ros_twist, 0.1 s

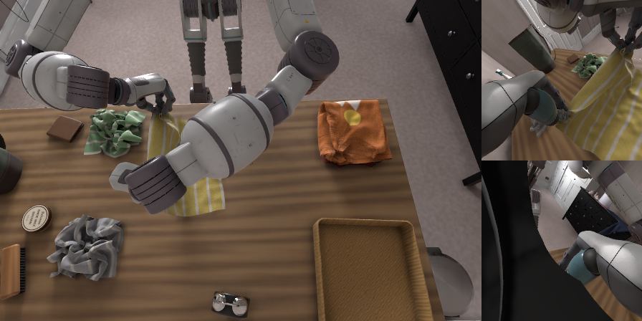R 521 -94 978, -3 1 -100, -67 74 3, 0, tips 19 46 152, 30 59 154, 4 57 152. L 785 -96 981, -2 -5 -100, 32 95 -5, 0, tips 21 -48 154, 30 -63 154, 11 -63 156. Base. Camera 1000 196 1641, -41 -6 -91, -1 100 -6

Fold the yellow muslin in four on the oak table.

right_twist: {linear: {x: -0.002, y: 0.115, z: 0.051}, angular: {x: -0.03, y: 0.01, z: -0.05}}
right_gripper: {position: 0.000}
right_thumb: {thumb_x: 0.000, thumb_y: 0.000, thumb_z: 0.000}
right_index: {index_x: 0.000, index_y: 0.000, index_z: 0.000}
right_middle: {middle_x: 0.000, middle_y: 0.000, middle_z: 0.000}
left_twist: {linear: {x: -0.004, y: 0.093, z: 0.082}, angular: {x: -0.04, y: 0.02, z: 0.05}}
left_gripper: {position: 0.000}
left_thumb: {thumb_x: 0.000, thumb_y: 0.000, thumb_z: 0.000}
left_index: {index_x: 0.000, index_y: 0.000, index_z: 0.000}
left_middle: {middle_x: 0.000, middle_y: 0.000, middle_z: 0.000}
cmd_vel: {linear: {x: 0.000, y: 0.000}, angular: {z: 0.00}}
